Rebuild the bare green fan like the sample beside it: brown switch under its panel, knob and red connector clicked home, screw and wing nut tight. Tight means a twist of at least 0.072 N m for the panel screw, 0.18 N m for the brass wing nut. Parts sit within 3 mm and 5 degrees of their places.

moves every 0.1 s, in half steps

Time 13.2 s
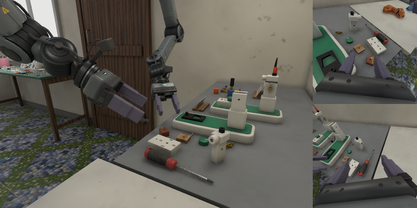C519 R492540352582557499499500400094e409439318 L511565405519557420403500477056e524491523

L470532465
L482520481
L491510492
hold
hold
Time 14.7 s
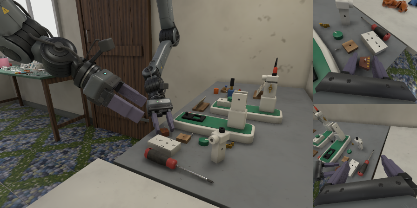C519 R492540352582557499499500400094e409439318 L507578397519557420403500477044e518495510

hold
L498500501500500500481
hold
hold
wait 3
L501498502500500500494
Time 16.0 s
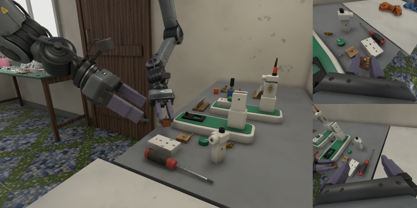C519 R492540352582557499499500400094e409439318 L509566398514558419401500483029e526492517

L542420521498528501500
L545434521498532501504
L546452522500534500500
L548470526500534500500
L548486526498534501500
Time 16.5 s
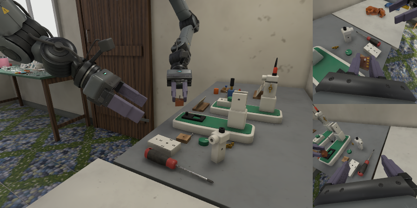C519 R492540352582557499499500400094e409439318 L521550405490558419401501512028e549478528

L548502526498536501500
L548516526500536500500
L548538526501534502500
L545558525501532502500
L533556520500524500500
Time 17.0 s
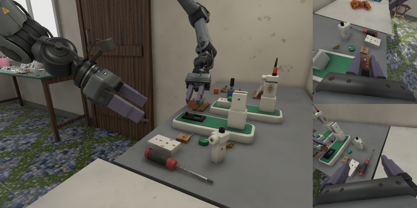C519 R492540352582557499499500400094e409439318 L534557412464557426410500544029e560471523

L521544514502516499500
L510530510502508499500
L507518502500504500500
L503512500
L500510500
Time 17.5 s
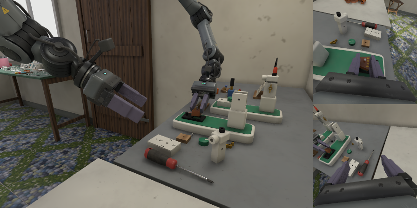C519 R492540352582557499499500400094e409439318 L538565414458557430414500551029e561472518

hold
hold
hold
L502500499
hold
L500502497497498500500
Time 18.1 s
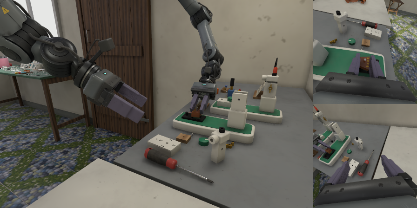C519 R492540352582557499499500400094e409439318 L538566414458557429414500551029e561472518

L500506497
L499508498500500500500
L500506500
L500504500
hold
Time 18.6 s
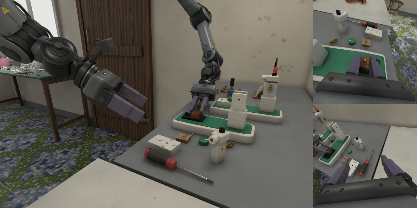C519 R492540352582557499499500400094e409439318 L538567414458556429414500551029e560473517

hold
L500504503
hold
L501504504
hold
L502504503
L504504502
L503504500
L502504499
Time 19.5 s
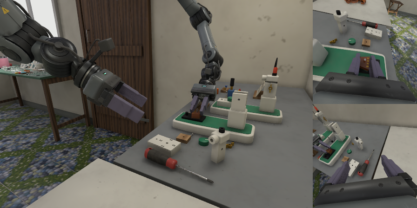C519 R492540352582557499499500400094e409439318 L538567414458556429414500551029e560473517

L499504498
hold
L497504500
L497504502
L498506501
L500506503
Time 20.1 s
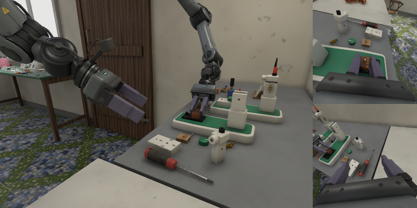C519 R492540352582557499499500400094e409439318 L538567414458556428414501551029e560473517

L500508503
L500510503
L500512503
L500516503
L500500500500500500500
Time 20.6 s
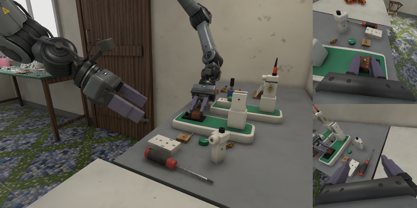C519 R492540352582557499499500400094e409439318 L538567414458555428414501551029e560473517

L500498500502500499500
L499498498
hold
hold
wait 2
L500502500503500500500
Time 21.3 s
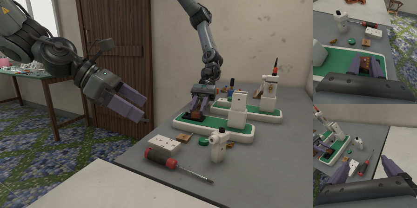C519 R492540352582557499499500400094e409439318 L538567414458556428414501551029e560473517

L498504501
hold
hold
L498502504
hold
L501502504
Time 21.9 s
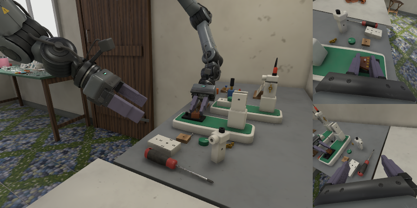C519 R492540352582557499499500400094e409439318 L538567414458556429414500551029e560473517

L502502503502500499500
L503502500
hold
L502498496
L499498496
